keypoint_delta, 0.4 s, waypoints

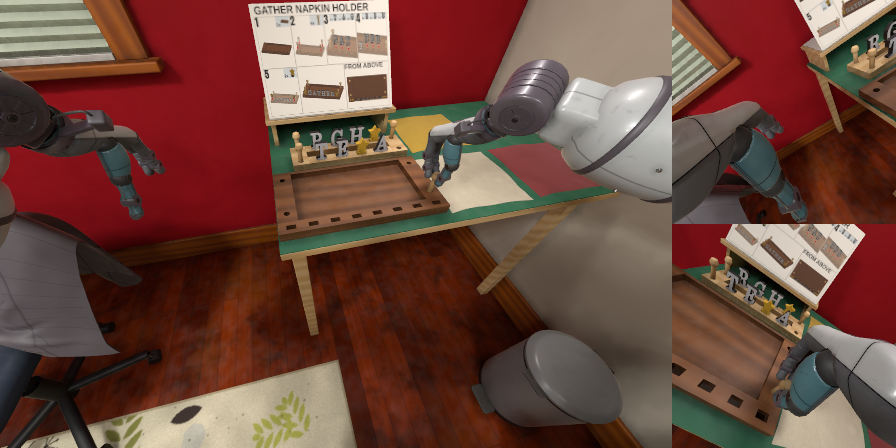R 253 376 507, -1 100 -1, -24 1 97, 18, tips 21 34 153, 30 71 155, 6 74 154. L -397 324 394, 0 100 0, 23 0 -97, 119, tips 22 14 152, 30 -130 154, 6 -130 154. Base. Camera 460, 0 75 67, 100 0 0

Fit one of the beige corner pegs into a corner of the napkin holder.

R500500500496500517504500483t500507499i500498498m500497499 B500500500
